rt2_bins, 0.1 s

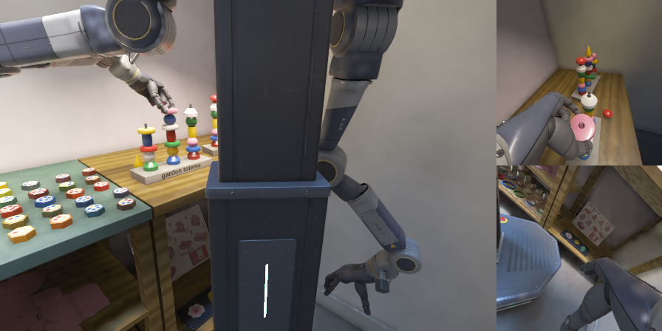R 103 -288 546, 0 0 -100, 65 76 0, 96, tips 15 -12 123, 21 106 124, 4 106 125, -13 107 122, -28 104 102. L 440 261 1066, -12 -52 -85, -98 22 1, 33, tips 15 -14 124, 15 -79 125, 7 -45 63, -10 -43 56, -22 -42 51. Base. Camera -475 50 1172, 94 -7 -32, -7 -100 1

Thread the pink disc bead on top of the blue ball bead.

0 128 128 128 128 128 128 0 128 128 128 128 128 128 128 128 128 128 128 128 128 128 128 128 128 128 128 128 128 208 128 128 128 128 128 128 128 128 128 128 128 128 128 128 128 128 128 128
